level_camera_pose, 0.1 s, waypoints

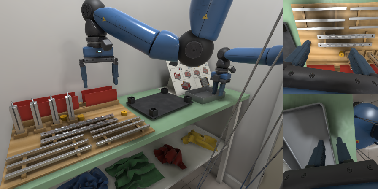R 453 315 866, 0 100 0, 51 0 -86, 30. L -146 154 534, 0 100 0, -93 0 -37, 94. Base. Camera 362, 0 35 94, 100 0 0
R613579467500600500551500414030 L464538383500600500407500463094 B500500500

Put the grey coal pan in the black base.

R611582465500600500551500414030 L463539383
